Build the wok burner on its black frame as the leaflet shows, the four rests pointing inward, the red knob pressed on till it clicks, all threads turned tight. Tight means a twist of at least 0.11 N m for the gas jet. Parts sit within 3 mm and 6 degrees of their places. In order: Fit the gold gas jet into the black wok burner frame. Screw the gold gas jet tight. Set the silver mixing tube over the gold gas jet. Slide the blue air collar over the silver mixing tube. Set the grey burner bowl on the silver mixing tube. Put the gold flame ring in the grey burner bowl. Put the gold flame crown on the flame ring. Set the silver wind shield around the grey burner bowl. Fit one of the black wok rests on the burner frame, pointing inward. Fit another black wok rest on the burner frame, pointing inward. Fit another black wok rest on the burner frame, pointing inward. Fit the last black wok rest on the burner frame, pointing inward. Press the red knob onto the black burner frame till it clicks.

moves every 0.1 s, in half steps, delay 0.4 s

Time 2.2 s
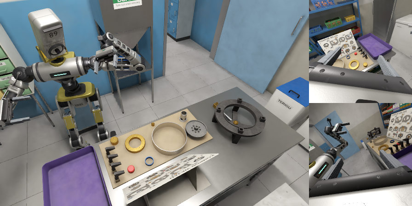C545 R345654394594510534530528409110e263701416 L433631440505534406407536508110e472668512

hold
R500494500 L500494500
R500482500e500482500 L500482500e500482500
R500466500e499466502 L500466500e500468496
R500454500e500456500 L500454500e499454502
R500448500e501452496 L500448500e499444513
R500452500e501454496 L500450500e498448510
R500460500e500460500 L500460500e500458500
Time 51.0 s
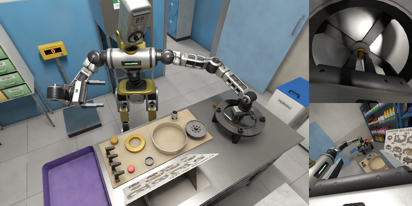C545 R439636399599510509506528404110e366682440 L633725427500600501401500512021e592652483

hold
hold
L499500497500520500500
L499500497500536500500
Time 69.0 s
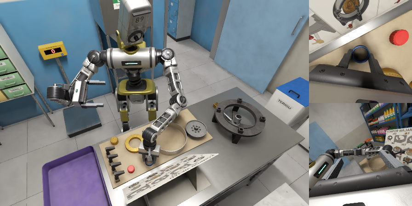C545 R440636399599510509506528404110e366682440 L490732362497599487402500521049e533680428

L580452537500478500500e567502528
L589468541502478501500
L593478542502478501500
L595484543503476499500
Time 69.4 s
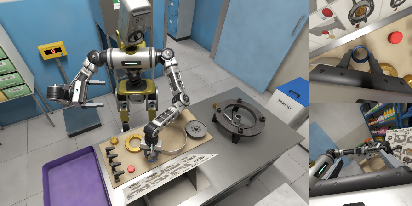C545 R439636399599510509506528404110e366682440 L495722364498599486401500513049e539677429

L596488545503476499500
L594490545500478500500
L595490543500478500500
L595490543502478501500
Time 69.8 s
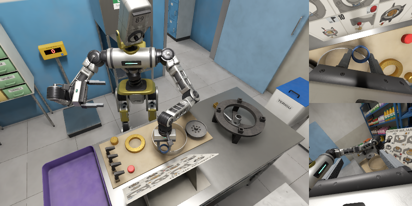C545 R440636399599510509506528404110e366682440 L516713373501599485400500494049e558678439

L595490543502478501500
L595490543501478498500
L595490543501478498500e545478562
L595490543500476500500
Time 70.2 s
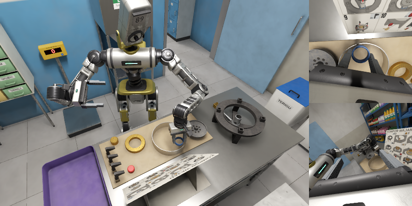C545 R440636399599510509506528404110e366682440 L538710383503599486403500477049e573675452

L595490543500476500500
L594488545500478500500
L594488545503478499500
L595490543503478499500
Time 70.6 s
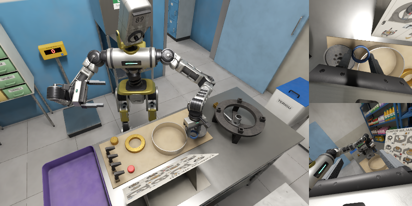C545 R440636399599510509506528404110e366682440 L556708391505599487407500462049e581671463

L595490543500478500500
L595490543500478500500
L593488542500478500500
L592488544500476500500
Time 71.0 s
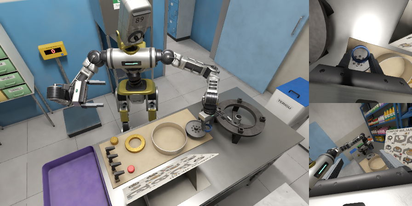C545 R440636399599510509506528404110e366682440 L580706402508599489417500444049e591658480

L594488545501476498500
L597490543501478498500
L595492543500478500500
L589500541500478500500
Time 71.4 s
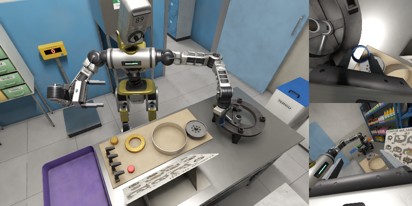C545 R440636399599510509506528404110e366682440 L601703412509599490428500431049e593640490

L580508537501480498500
L556522528501486498500
L530530516500490500500
L513524505500494500500
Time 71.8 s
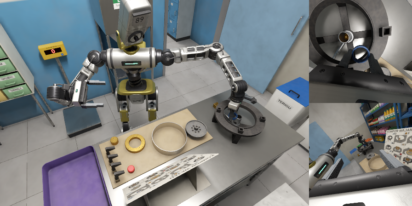C545 R440636399599510509506528404110e366682440 L622701422511599492441500419049e592632493

L504512501501496498500
L500504500
L498502499500500500500
hold
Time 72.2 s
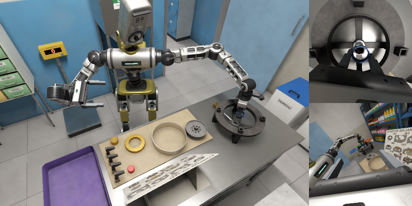C545 R440636399599510509506528404110e366682440 L633706427512599493450500414049e593635492

hold
hold
hold
L499510502
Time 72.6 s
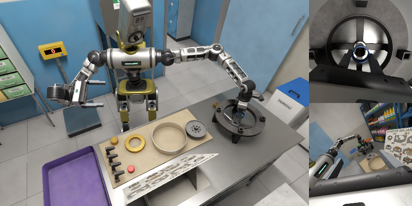C545 R440636399599510509506528404110e366682440 L633707427512599493451500413049e593635492

L499520504
L499524502
L500520500
L500514500
L500508500
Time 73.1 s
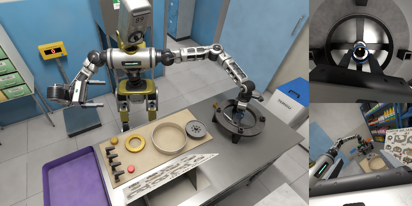C545 R440636399599510509506528404110e366682440 L633710427512599493451500413049e593635492

hold
L500502500
hold
hold
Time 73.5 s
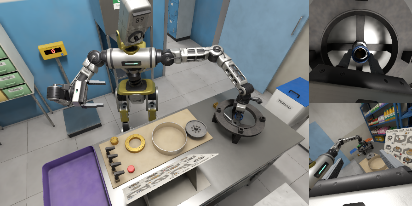C545 R440636399599510509506528404110e366682440 L633713427512599493451500413049e593637491

hold
L502512501
L502528501
L499542502
L500546500
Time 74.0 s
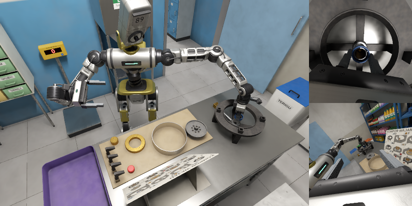C545 R440636399599510509506528404110e366682440 L633713427512599493451500413049e593637491

L500540500
L502530501
L502518501
L500510500
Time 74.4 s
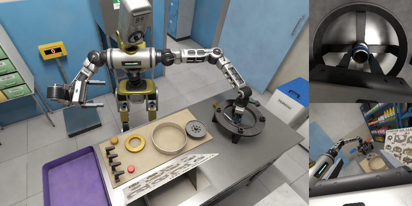C545 R440636399599510509506528404110e366682440 L633722427512599493451500413049e593642490

hold
hold
hold
hold
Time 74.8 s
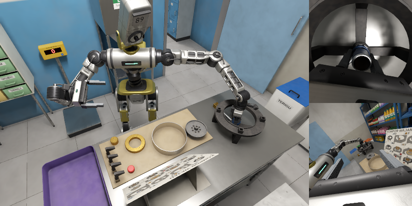C545 R439636399599510509506528404110e366682440 L633726427512599493451500413049e593645489

hold
L500502500500500500514
L500498500
L500488500
L498472499
L498448499500502500500
L496426499498506499500
L479416494497512497500
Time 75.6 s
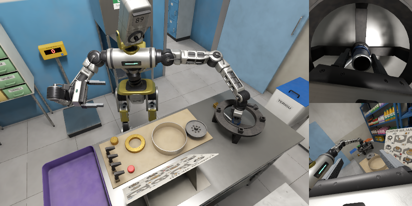C545 R440636399599510509506528404110e366682440 L633726427512599493451500413063e593644489

L457420490498516495483
L434442488498518495500
L416466485495518496500
L408488482495518496500
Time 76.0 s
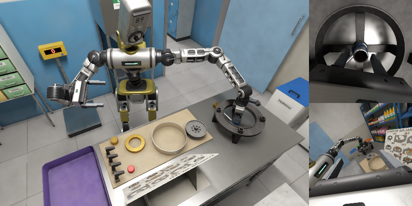C545 R440636399599510509506528404110e366682440 L632713427513599492448500415063e592633492

L405502481495518496500e495486507
L405512481495518496500
L405514479495518496500
L405516479495518496500
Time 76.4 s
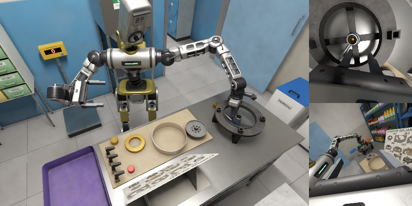C545 R440636399599510509506528404110e366682440 L616701424516598487437500423046e590621496

L405518481495518496500
L405518481494518498500
L406518481494518498500
L415520482494516498500
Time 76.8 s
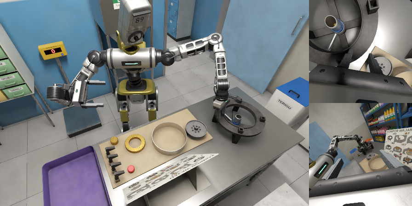C545 R440636399599510509506528404110e366682440 L598703420518597482428500431046e590621496

L427520485494514498500
L450520490496510499500
L472520494498508499500
L486516497
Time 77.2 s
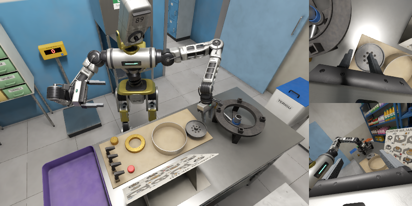C545 R440636399599510509506528404110e366682440 L574708415517595475418500443046e593634491

L496512500498502499500
hold
L500500500500500500500
hold
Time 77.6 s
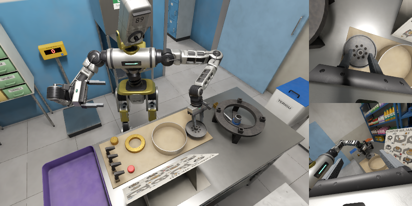C545 R440636399599510509506528404110e366682440 L565712413516594471414500449046e593646489

L501500498
hold
hold
L500510500
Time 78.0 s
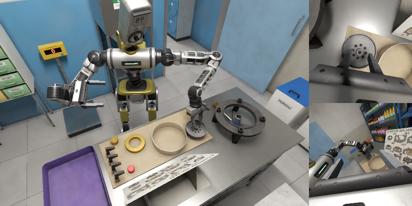C545 R440636399599510509506528404110e366682440 L564713413517594471414500450046e593646489

L502522501
L502536501
L502542501
L500538500
